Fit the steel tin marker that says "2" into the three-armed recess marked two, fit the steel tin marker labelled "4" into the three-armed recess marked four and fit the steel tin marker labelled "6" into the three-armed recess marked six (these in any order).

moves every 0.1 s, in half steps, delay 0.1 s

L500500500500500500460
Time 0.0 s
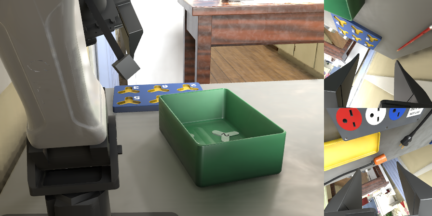C522 R641540394457572554410470467075 L479542389504575566406526476075

L510500494496512504460
L524502483490530508460
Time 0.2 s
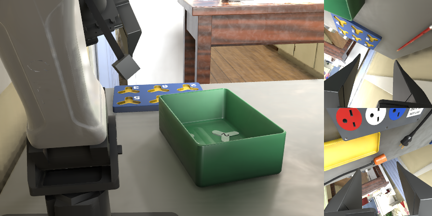C522 R641540394457572554410470467075 L479542389504575566406526476048

L543504473484554516475
L563504462479576523500
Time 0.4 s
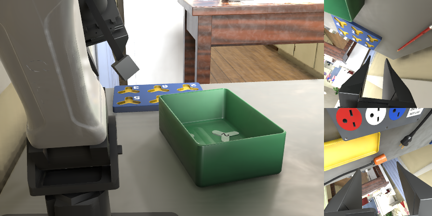C522 R641540394457572554410470467075 L480543388506576564404523482023

L579500458479592527500
L585498456479600529500
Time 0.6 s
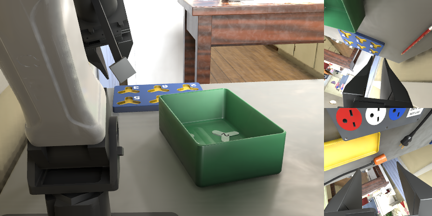C522 R641540394457572554410470467075 L486544385513580559402518499023

L583500452481602529500
L579502450481602531500
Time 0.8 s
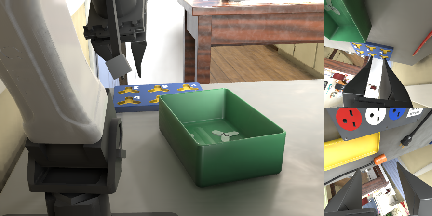C522 R641540394457572554410470467075 L491544384519582554402513515023

L575502450481600531500
L575502454481600533500
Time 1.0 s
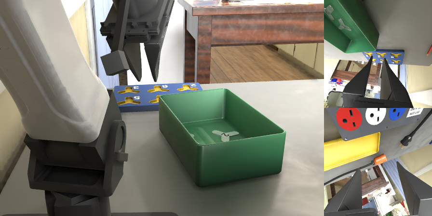C522 R641540394457572554410470467075 L497544381525586545407508537023

L575500458483600532500
L573500460487602530500
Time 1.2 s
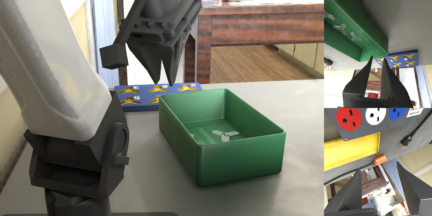C522 R641540394457572554410470467075 L505545377530590532421504562023

L573500458491602528500
L573500454493602524500
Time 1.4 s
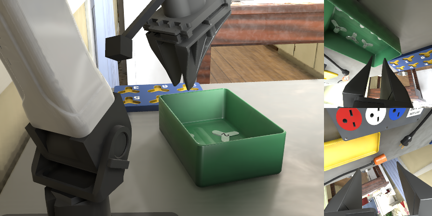C522 R641540394457572554410470467075 L511545374530593522438502578023

L571500456493594520500
L565498462492582516500
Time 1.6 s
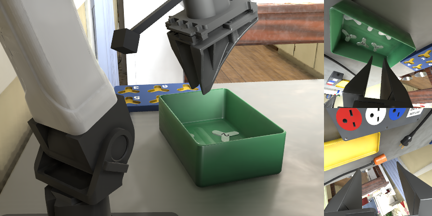C522 R641540394457572554410470467075 L515546371530594515452501588023

L551498473494562514500
L539498481
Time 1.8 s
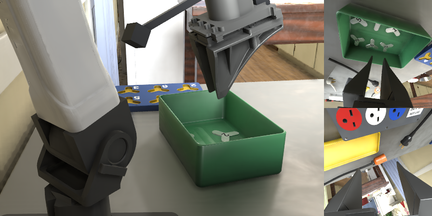C522 R641540394457572554410470467075 L521546368528596507473501596023

L526496487498522508500
L514496492
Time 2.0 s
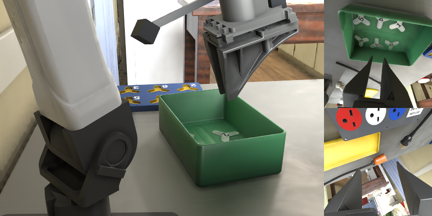C522 R641540394457572554410470467075 L523546367527596504480501598023

hold
hold
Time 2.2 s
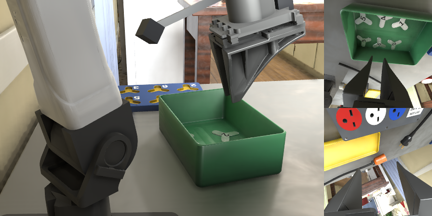C522 R641540394457572554410470467075 L524547366526596503482502598023

hold
L496514504502506496500
L488536506504508490500
L468566503504510488500
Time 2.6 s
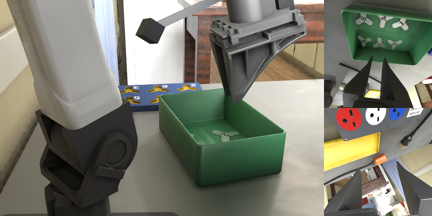C522 R641540394457572554410470467075 L524547366526596503482502598023

L450592495504508488500
L450588493504506488500
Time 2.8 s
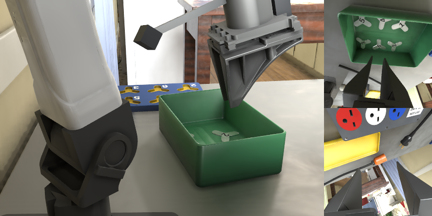C522 R641540394457572554410470467075 L521552366527596502483502598023

L464574497504504490500
L486556502504504492500
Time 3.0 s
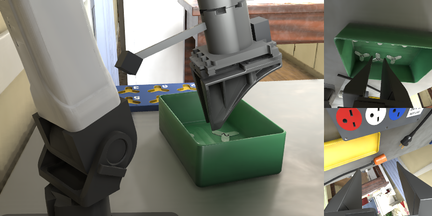C522 R641540394457572554410470467075 L516558364526596501482504598023

L498544506502504494500
L504536506
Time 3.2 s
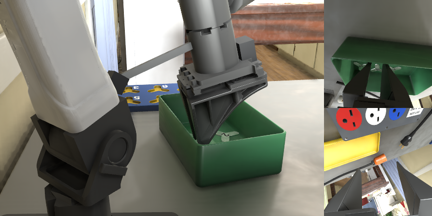C522 R641540394457572554410470467075 L513563363527596501482504598023

L504532504500504496500
L502532500
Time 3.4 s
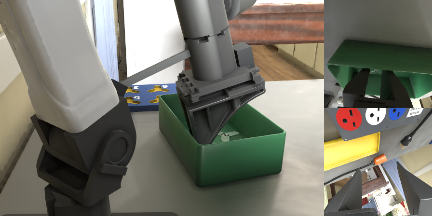C522 R641540394457572554410470467075 L513565364528596502483503598023

L500530498498502498500
L500524498498502498500
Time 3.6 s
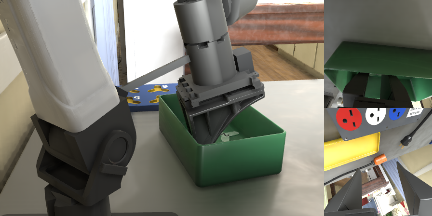C522 R641540394457572554410470467075 L513566364528596501483504598023

hold
L500518498498502498477
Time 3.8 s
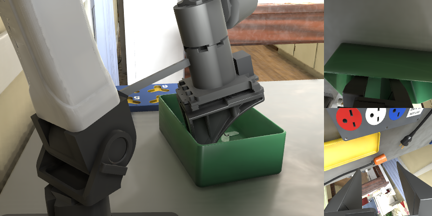C522 R641540394457572554410470467075 L513567364528596501483504598023

hold
hold
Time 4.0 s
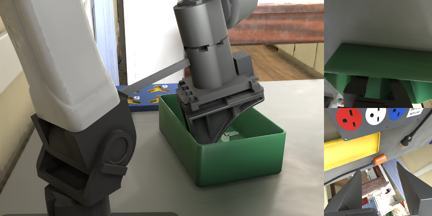C522 R641540394457572554410470467075 L513567364528596501483504598012

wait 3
L494482500498486504500
L490446506496468508500
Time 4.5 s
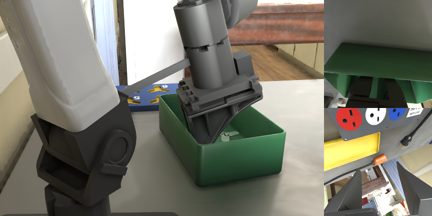C522 R641540394457572554410470467075 L513567364528596501483504598011

L493410520498438512500
L497380546500410512500
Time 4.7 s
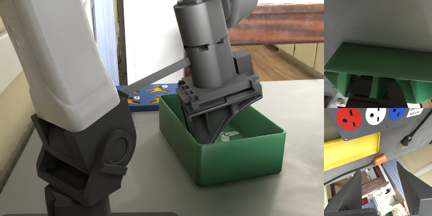C522 R641540394457572554410470467075 L513564364526597502476505597011

L507382592508392508500
L504406628510382504500
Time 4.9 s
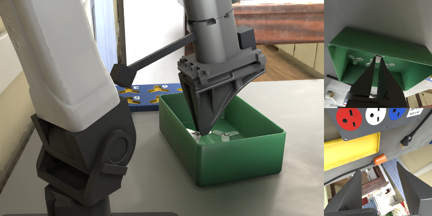C522 R641540394457572554410470467075 L515554370526596510458502591011

L492448652508376502500
L487482666508376500500
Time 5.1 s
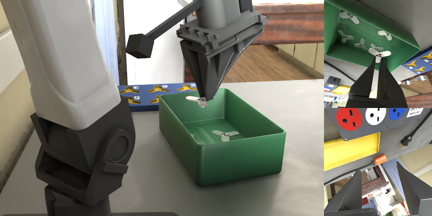C522 R641540394457572554410470467075 L516548377524596517441500581011

L487500670510376496500
L495506676516376492500
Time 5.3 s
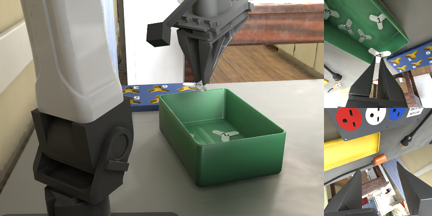C522 R641540394457572554410470467075 L514548390515596524418499557011

L503518678524378487500
L505536672526384487500
